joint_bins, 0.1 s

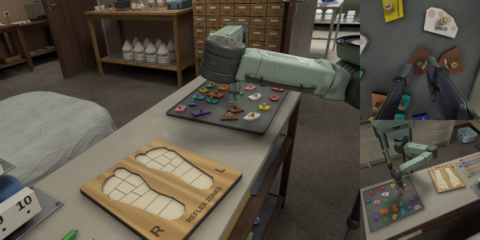R joints -37 104 85 121 75 87 95, 593 -175 63, 0 0 -100, 0 100 0, 24. Torso joints 569. Base. Camera 313 778 503, 43 -77 -47, -89 -46 -7

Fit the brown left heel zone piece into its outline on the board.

128 128 129 128 129 127 128 52 128 128 128 128
